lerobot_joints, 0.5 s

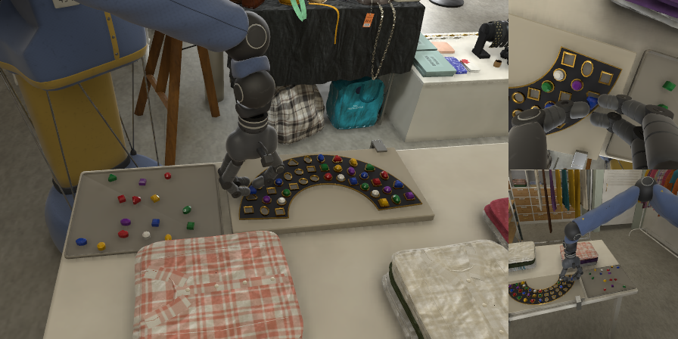R joints 115 12 -127 90 -59 24 -79, 832 -12 28, -1 0 -100, -41 -91 0, 6, tips 0 -17 159, 15 16 160, -15 6 159. Torso joints 521. Base. Camera 1339 -530 725, -52 54 -66, 70 71 3
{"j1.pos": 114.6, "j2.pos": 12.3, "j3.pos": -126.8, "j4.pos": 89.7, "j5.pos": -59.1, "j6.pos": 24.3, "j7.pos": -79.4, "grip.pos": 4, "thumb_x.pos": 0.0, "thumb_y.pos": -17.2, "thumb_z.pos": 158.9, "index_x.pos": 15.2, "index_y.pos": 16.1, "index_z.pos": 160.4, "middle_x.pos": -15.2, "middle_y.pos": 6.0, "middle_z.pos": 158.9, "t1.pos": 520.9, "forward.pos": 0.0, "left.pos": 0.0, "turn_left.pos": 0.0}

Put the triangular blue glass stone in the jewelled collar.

{"j1.pos": 114.2, "j2.pos": 12.2, "j3.pos": -127.3, "j4.pos": 89.6, "j5.pos": -58.5, "j6.pos": 23.9, "j7.pos": -80.8, "grip.pos": 0, "thumb_x.pos": 0.0, "thumb_y.pos": -13.6, "thumb_z.pos": 157.0, "index_x.pos": 15.2, "index_y.pos": 11.8, "index_z.pos": 158.4, "middle_x.pos": -15.2, "middle_y.pos": 5.8, "middle_z.pos": 158.9, "t1.pos": 521.0, "forward.pos": 0.0, "left.pos": 0.0, "turn_left.pos": 0.0}
